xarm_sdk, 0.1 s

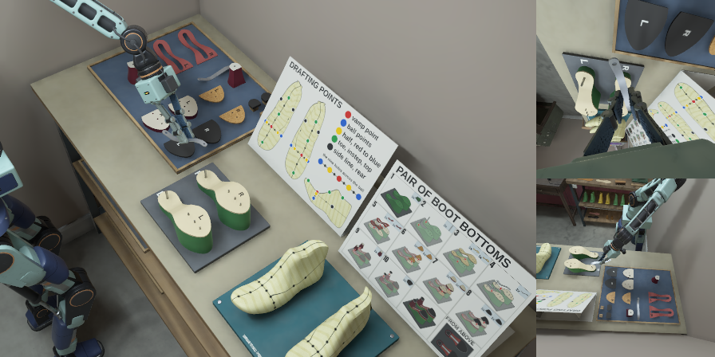R 515 -238 149, 9 -54 -84, 91 38 -15, 14. Base. Camera 8 -1260 1323, 39 50 -77, 79 -61 1
arm.set_servo_cartesian([515.3, -237.5, 148.5, -169.7, 31.9, 118.4])
arm.set_gripper_position(85)
base.move(0.0, 0.0, 0.0)

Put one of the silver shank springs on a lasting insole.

arm.set_servo_cartesian([479.3, -278.0, 148.5, -170.6, 36.6, 110.8])
arm.set_gripper_position(0)
